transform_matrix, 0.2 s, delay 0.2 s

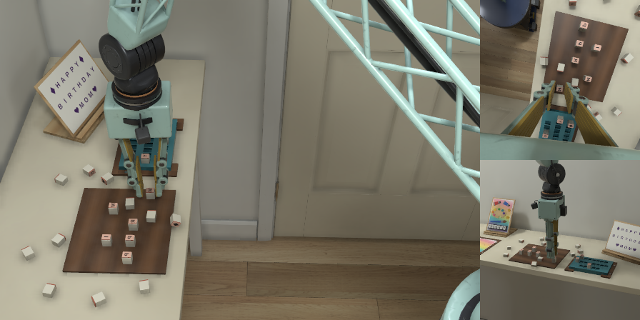R 603 -500 56, 0 0 -100, 100 7 0, 27. Base. Camera 406 424 1035, 1 -71 -70, -100 -2 1
matrix: -0.068 0.998 0.003 0.603 0.998 0.068 -0.001 -0.500 -0.001 0.003 -1.000 0.056; gripper: 0.027
base: 0.000 0.000 0.000

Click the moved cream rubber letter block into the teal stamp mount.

matrix: -0.082 0.997 0.003 0.603 0.997 0.082 -0.001 -0.501 -0.001 0.003 -1.000 0.042
